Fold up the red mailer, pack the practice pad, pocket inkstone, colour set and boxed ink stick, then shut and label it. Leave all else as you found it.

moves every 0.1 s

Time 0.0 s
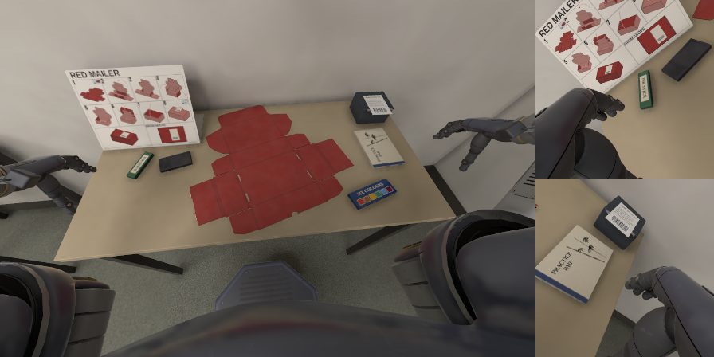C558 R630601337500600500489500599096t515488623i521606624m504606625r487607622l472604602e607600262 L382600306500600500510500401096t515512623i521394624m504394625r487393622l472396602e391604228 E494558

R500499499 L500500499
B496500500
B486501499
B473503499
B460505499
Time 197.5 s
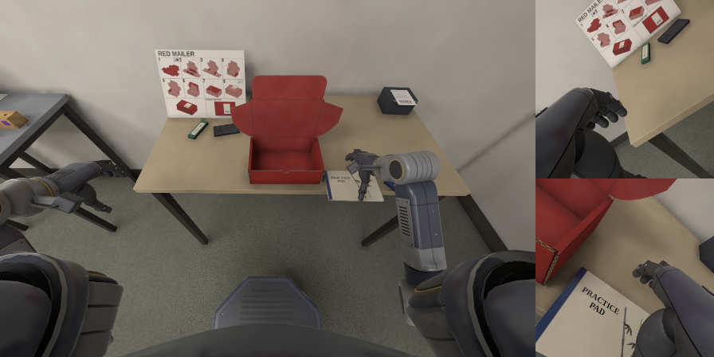C555 R570625339500600501501499600096t515470612i521624612m504624613r488624610l471620589e585620252 L400600312500599517499517401080t515501625i521406625m504405625r487406622l473405607e406617235 E500555

R504500501 B499504500
R503499500 B499503500
R503499500 B499502500
B499502500
R502500499
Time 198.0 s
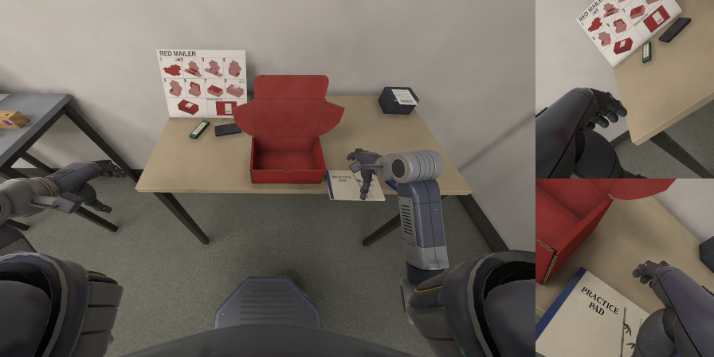C555 R572625339500600501501499600096t515470612i521624612m504624613r488624610l471620589e586620252 L400600312500599517499517401080t515501625i521406625m504405625r487406622l473405607e406617235 E500555

B500501500
R501500499
hold
hold
R502502491507500500500
R502504483514501500500
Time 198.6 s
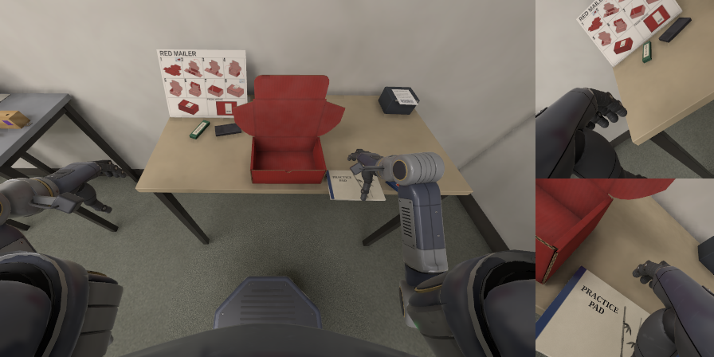C555 R572625338500600505501495600096t515470612i521624612m504624613r488624610l471620589e582622248 L400600312500599517499517401080t515501625i521406625m504405625r487406622l473405607e406617235 E500555

R502503482515501500500
R501501487514501500500
R502501490512501499500
R501501494
hold
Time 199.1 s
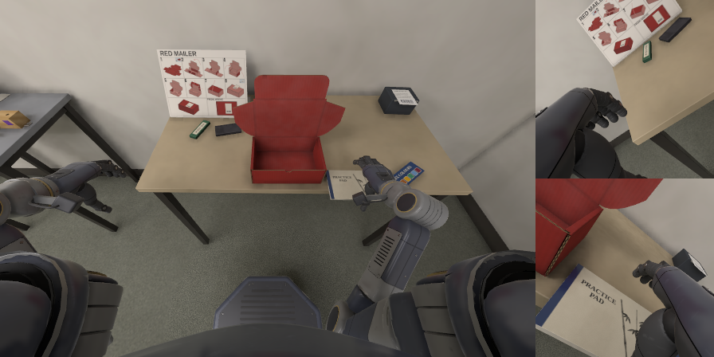C555 R573626333501596528503472596096t515470612i521624612m504624613r488624610l471620589e544628239 L400600312500599517499517401080t515501625i521406625m504405625r487406622l473405607e406617235 E500555

R501500498500500500500
hold
hold
Ri500499500
Rt500501502i500497503m500499501r500499500
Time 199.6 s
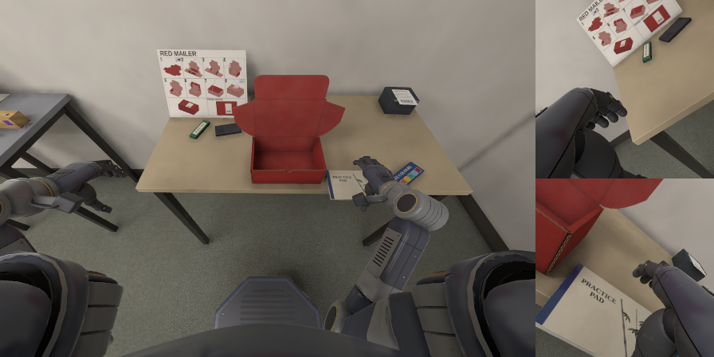C555 R573626332501596528503472596096t515470612i521624612m504624613r488624610l471620589e543628239 L400600312500599517499517401080t515501625i521406625m504405625r487406622l473405607e406617235 E500555

Rt500506505i501492507m501495504r499481505l500494506
Rt501512508i502488509m501489508r500436497l503463517
Rt500516509i502487508m502485510r501423472l507428502
Rt501513506i501488506m501487508r503441455l507428469
Rr501476460l504457457
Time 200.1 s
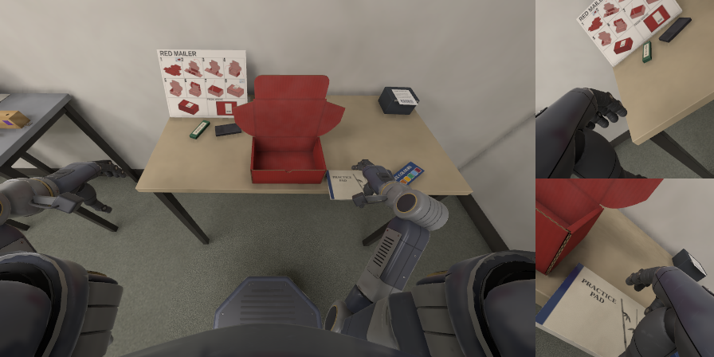C555 R573626332501596527503473596096t515485622i523609623m506610624r489545587l477550593e543628239 L400600312500599517499517401080t515501625i521406625m504405625r487406622l473405607e406617235 E500555

Rt500503501r501495480
Rl500500488
Rr501500498l501500495
Rr500500498l500501497
Rr500500499l501500498
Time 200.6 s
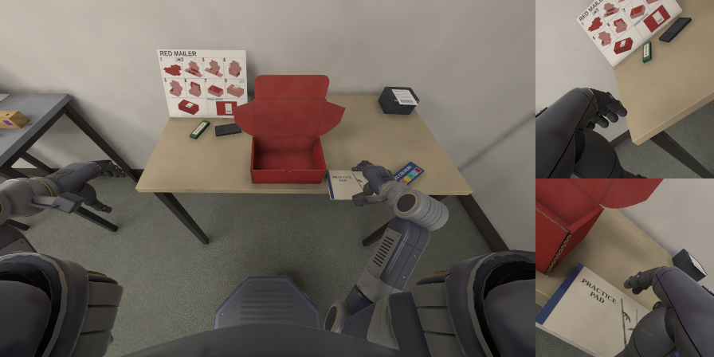C555 R573626332501596527503473596096t515488623i523605624m506607625r490540566l479539560e543628239 L400600312500599517499517401080t515501625i521406625m504405625r487406622l473405607e406617235 E500555

hold
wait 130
R500503495506500500500t500512501i501489501m500492500e459493503
R500507491512500500500t500517501i501485501m500488500e430484503
R499509488515500500500t500515501i500486500m500488500e436480498
R500510488515500499500t500513500i500489500m500488500e455481492
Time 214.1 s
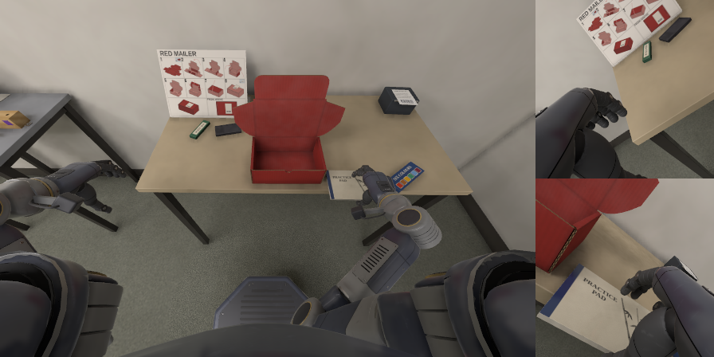C555 R573628330500591541503459591075t515503624i524591625m506596625r490540566l479539559e522623240 L400600312500599517499517401080t515501625i521406625m504405625r487406622l473405607e406617235 E500555

R501511489514500499500t500514500i500488500m500488500
R501510491513500499500t500514500i500487500m501488500
R501509493513500499500t500510500i500489500m501488500
R501508495513500500500t500503500i500495500m500489500
R501507497511500500500t500502500i500497500m500495500
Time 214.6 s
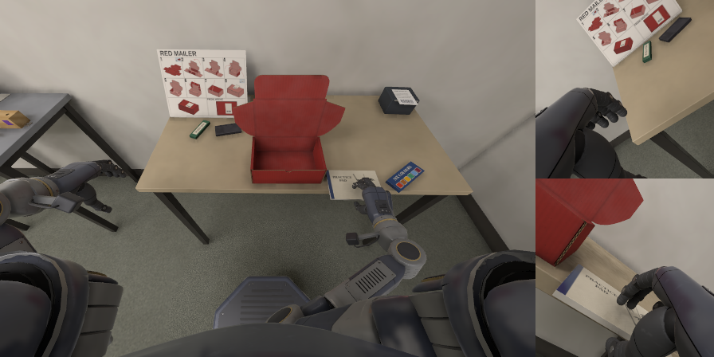C555 R573633327502579561502439579044t515519624i524575625m507579625r490540566l479539559e509616237 L400600312500599517499517401080t515501625i521406625m504405625r487406622l473405607e406617235 E500555

R501506499509500500500t500498500i500499500m499500500
R501503500507500500500t500506499i500495499m500498499r500500499
R501501501t500501500i500499500m500497500r501500500
R500500502501500500500t500506499i500497499m500496499r500500499
R500500503t500499500i500502500m500499500r500500501
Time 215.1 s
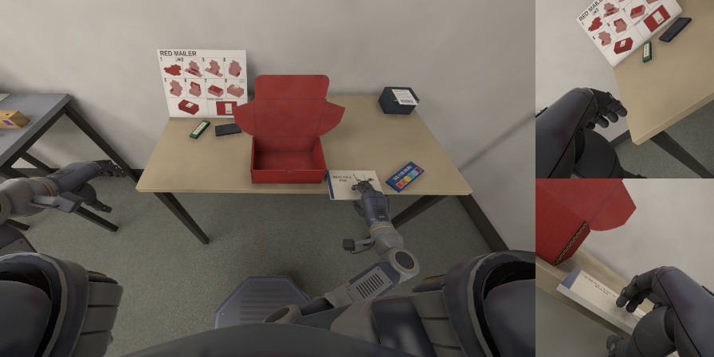C555 R573635327502571570502430571036t515521624i524572625m506574625r490540566l479539559e508615237 L400600312500599517499517401080t515501625i521406625m504405625r487406622l473405607e406617235 E500555

R501500503
R501499502i500502501
R501499501
hold
Rr500500499
hold
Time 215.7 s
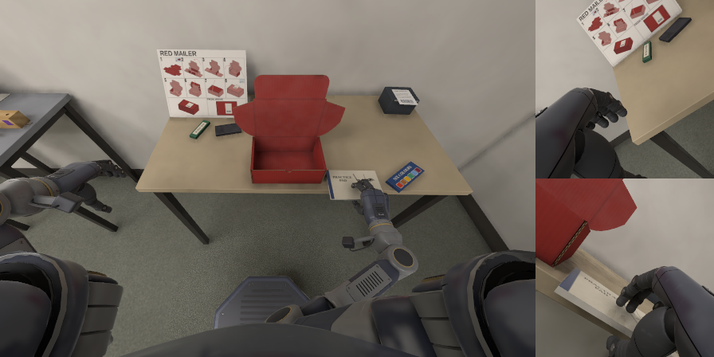C555 R573634329502571570502430571037t515521624i524573626m506573625r490540566l479539559e509616237 L400600312500599517499517401080t515501625i521406625m504405625r487406622l473405607e406617235 E500555

Rt500502501i500496500m500498501
R501499499t500504501i500494500m500496501
R501498499t500504500m500496500
R501497499t500506500i500494500m500494500
R500497500t500506500i500494500m500494500
R500497500i500494500
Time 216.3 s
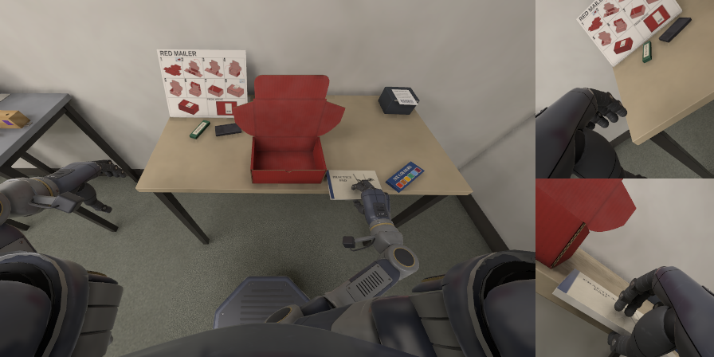C555 R573634329502571570502430571024t515527625i524565626m506566626r490540566l479539559e509616237 L400600312500599517499517401080t515501625i521406625m504405625r487406622l473405607e406617235 E500555

R501497499t500499500i500494500m500494500
R501497499i500499500m500494500
R501497499
R500497499t500507499i499497499m500499499
R500497499t501515497i499493498m500497498r500500498l500500499
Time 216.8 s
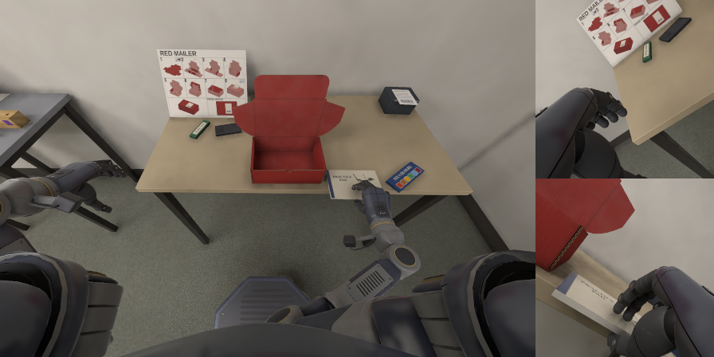C555 R573632329502571571502429571021t515525625i524561626m506561626r490540566l479539559e509616237 L400600312500599517499517401080t515501625i521406625m504405625r487406622l473405607e406617235 E500555

R501497500t501520494i499490497m500494496r500500497l501500497
R501497500t501518494i499491497m500492496
R501495500t501515495i498491497m499490496r500500497l501501497
R501493501t500512497i498490497r500500497l501500497e500500503
R501488502
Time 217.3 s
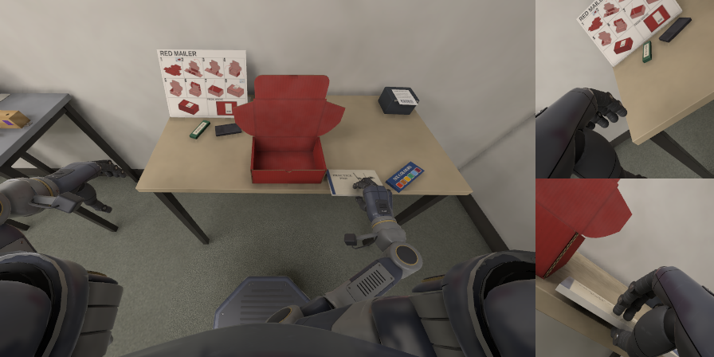C555 R573629330502570571502429570010t515534623i523559625m506560625r490540562l479539555e509616237 L400600312500599517499517401080t515501625i521406625m504405625r487406622l473405607e406617235 E500555

R501483503500500500500t501511497r500500497l500500498
R501478505
R501473506t501511497i499492497r500501497l500501498
R501463507e516510502
R501456508t501511497i499492498m500496499e523513504
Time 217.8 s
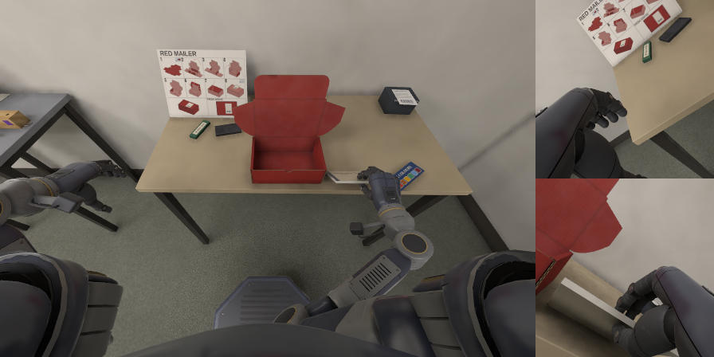C555 R573616333502571571502429571004t515536623i523555624m505556623r491541558l479540552e514619237 L400600312500599517499517401080t515501625i521406625m504405625r487406622l473405607e406617235 E500555

R501469504500500500500t501511497r499501499l500501499
R500488500i498492497m500494498
R500498499t501512496i498491496m500493497
Rr500501499l500501499
hold
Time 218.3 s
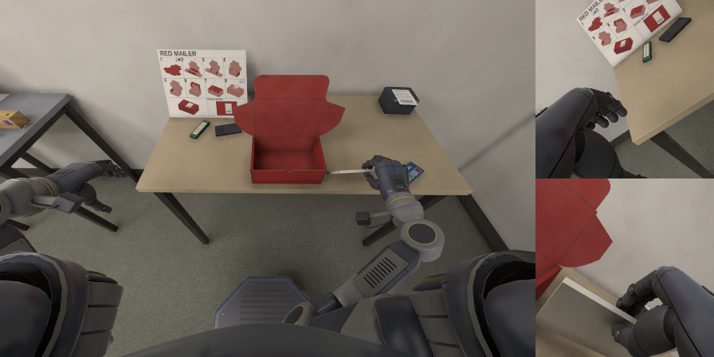C555 R573608334502571571502429571003t515536623i524554625m506556624r490541557l479541551e519622238 L400600312500599517499517401080t515501625i521406625m504405625r487406622l473405607e406617235 E500555

hold
hold
R502500499
hold
hold
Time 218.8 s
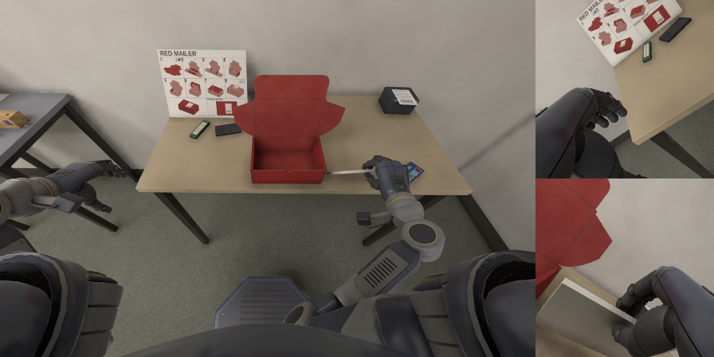C555 R573608334502571571502429571003t515536623i524554625m506556624r490542556l478542551e519622238 L400600312500599517499517401080t515501625i521406625m504405625r487406622l473405607e406617235 E500555

hold
R500476500
R499453500
R494451501
R486461504
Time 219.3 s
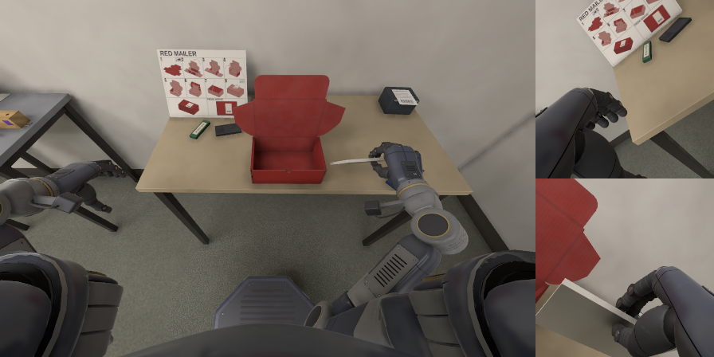C555 R572593335502571570502429571003t515536623i524553624m506555624r490542556l478542551e535627238 L400600312500599517499517401080t515501625i521406625m504405625r487406622l473405607e406617235 E500555

R472474509
R461486513
R453494516500499500500t503513496r500501499
R450498517
R451500517e550497522
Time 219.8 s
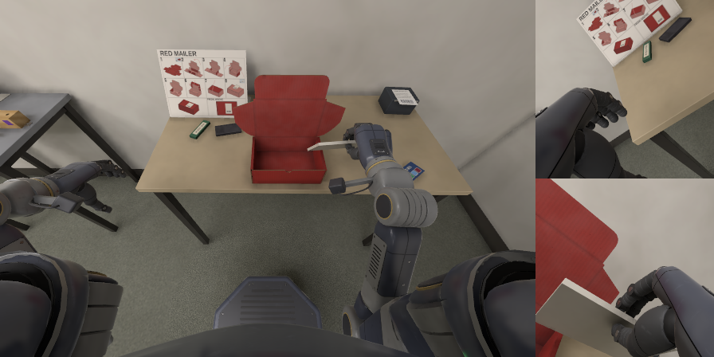C555 R551586343502571570500430571003t515536623i524554624m506555624r490543556l478542551e556629240 L400600312500599517499517401080t515501625i521406625m504405625r487406622l473405607e406617235 E500555

R452500517
R451499517
R449498517
R448498517
R450498516e496482554
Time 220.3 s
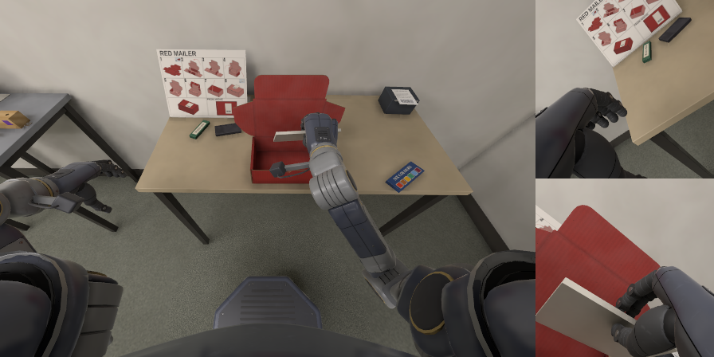C555 R523586352502571570501430571003t515536624i524554624m506555624r490543555l478542551e571622267 L400600312500599517499517401080t515501625i521406625m504405625r487406622l473405607e406617235 E500555

R467498509501499500500
R488499502
R500500499500499501500
hold
hold
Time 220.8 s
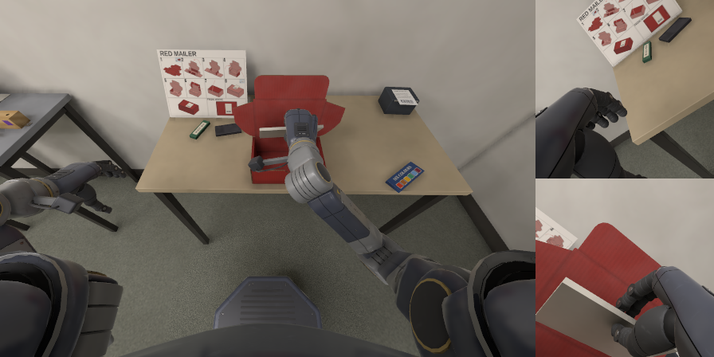C555 R515586355501571571501429571003t515536624i524554624m506555624r490543555l478542551e570619275 L400600312500599517499517401080t515501625i521406625m504405625r487406622l473405607e406617235 E500555

R500519501500502500500
R501537503500503500500
R501542503500503500500e494515464
R501539503501503500500e494511470
R500533503501502500500e493508476
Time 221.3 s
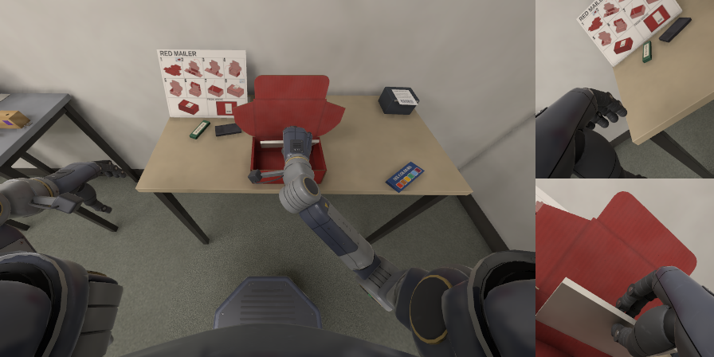C555 R515603357504571571504429571003t516536624i524554624m506555624r490543555l478542550e567625261 L400600312500599517499517401080t515501625i521406625m504405625r487406622l473405607e406617235 E500555

R500527503
R501522503500501500500
R502518502
R501509501
hold
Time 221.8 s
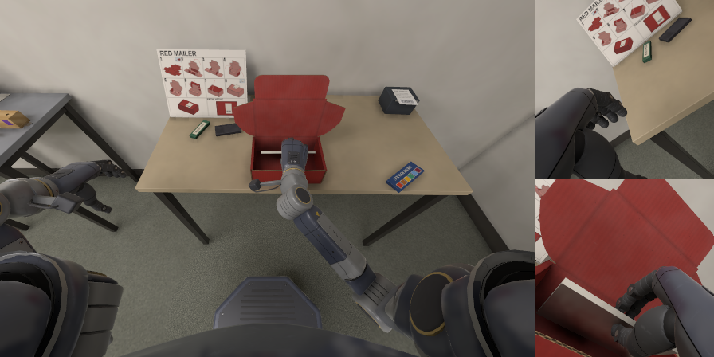C555 R515614359506571570505429571003t516536624i524553624m506555624r490543555l478542550e564627253 L400600312500599517499517401080t515501625i521406625m504405625r487406622l473405607e406617235 E500555

Rt502513496i498491497m500495498
R501500499
hold
R501500500t501510497i498493498m500497499
R502498503498499501500t500504499i499498499m500499499
